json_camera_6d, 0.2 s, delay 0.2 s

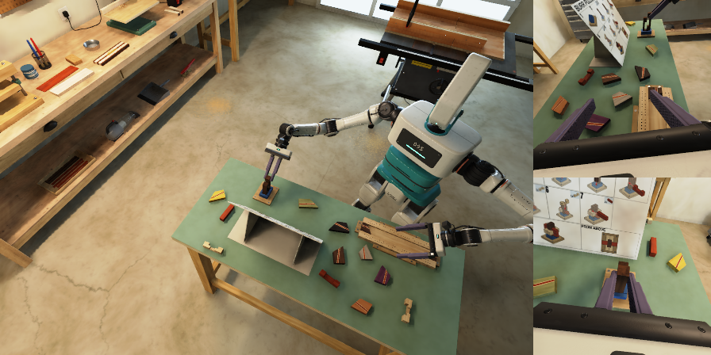R 11 1 1548, -35 93 10, -90 -36 24, 23. L 571 278 1305, -81 20 56, 22 -78 59, 118. Base. Camera 1349, 3 -60 -80
{"right": {"position": [0.011, 0.001, 1.548], "rotation": [-0.254, 0.004, -0.967, -0.901, -0.365, 0.235], "gripper": 0.023}, "left": {"position": [0.571, 0.278, 1.305], "rotation": [-0.548, -0.599, -0.584, 0.219, -0.776, 0.591], "gripper": 0.118}, "base": [0.000, 0.000, 0.000]}

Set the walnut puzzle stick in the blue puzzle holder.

{"right": {"position": [0.009, 0.008, 1.553], "rotation": [-0.254, 0.001, -0.967, -0.901, -0.365, 0.236], "gripper": 0.013}, "left": {"position": [0.571, 0.278, 1.305], "rotation": [-0.547, -0.598, -0.586, 0.218, -0.777, 0.590], "gripper": 0.118}, "base": [0.000, 0.000, 0.000]}
